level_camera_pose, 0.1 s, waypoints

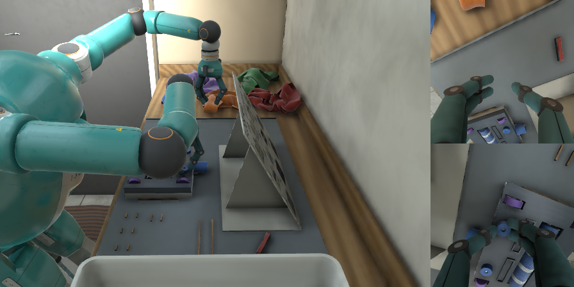R -87 543 840, 0 100 -1, -92 0 -40, 15, tips 0 -16 145, 12 16 146, -12 16 146. L -17 472 1167, 0 100 -1, 90 -1 -43, 30, tips 0 24 145, 12 -23 146, -12 -22 146. Base. Camera 606, 0 49 87, 100 0 0
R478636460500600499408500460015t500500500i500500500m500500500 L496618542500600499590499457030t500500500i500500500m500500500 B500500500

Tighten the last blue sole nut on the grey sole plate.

R478636460500600499414501552001t500512495i500492497m500489497 L496618542500600499590499456030t500499500i500501500m500501500
